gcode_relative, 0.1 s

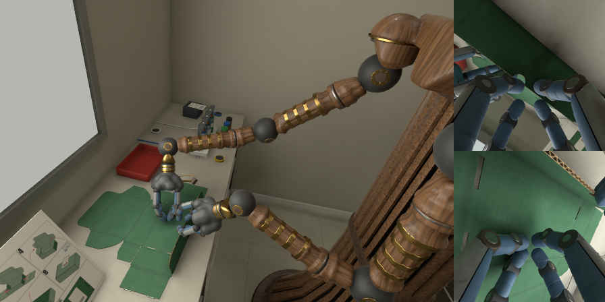R 741 -11 24, -16 58 -80, 52 73 44, 12, tips 0 -14 176, 18 0 179, 0 18 179, -14 -1 177. L 650 55 86, 67 -18 -72, -69 19 -70, 27, tips 0 23 179, 24 0 179, 0 -24 179, -24 0 179. Base. Camera 501 673 846, 4 -83 -56, -98 -13 12

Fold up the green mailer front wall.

T1 G91 G1 X0.0 Y0.0 Z0.0 A0.0 B0.0 C0.0 S42.1
T1 M100 (ring) -1.1 0.5 0.5
T2 G91 G1 X10.3 Y-0.9 Z-4.0 A0.0 B0.0 C0.0 S23.8
